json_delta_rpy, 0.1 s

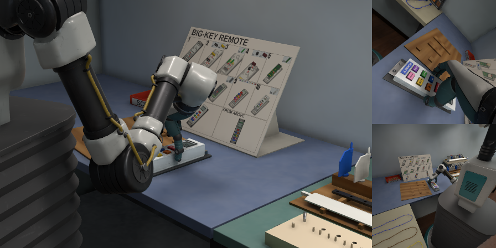R 430 -191 35, 4 0 -100, 40 92 2, 59, tips 16 4 124, 23 78 125, 6 78 125, -10 43 56, -22 42 51. Base. Camera -838 -847 582, 86 41 -32, 43 -90 -1

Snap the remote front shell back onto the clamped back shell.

{"arm": {"position": {"x": 0.0, "y": 0.1, "z": 3.5}, "grip": 0.88, "thumb": {"thumb_x": -0.5, "thumb_y": -1.2, "thumb_z": 0.1}, "index": {"index_x": 0.0, "index_y": 4.1, "index_z": 0.0}, "middle": {"middle_x": 0.0, "middle_y": 4.1, "middle_z": -0.1}, "ring": {"ring_x": 0.0, "ring_y": -0.2, "ring_z": 1.2}, "little": {"little_x": 0.0, "little_y": -0.1, "little_z": 1.6}}}
